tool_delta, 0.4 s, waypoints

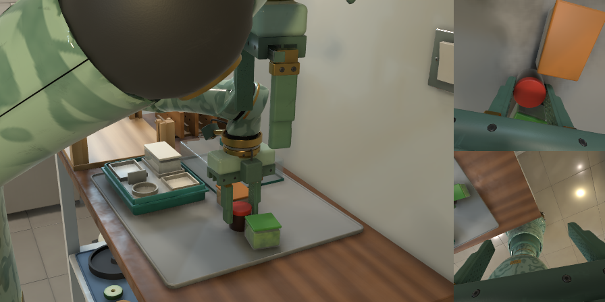R 37 181 544, 0 100 0, 26 0 -97, 110. L 30 469 862, 1 100 -1, 89 0 46, 41. Base. Camera 503, 0 38 93, 100 -1 0

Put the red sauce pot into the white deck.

R500500500 L500499477501500499498
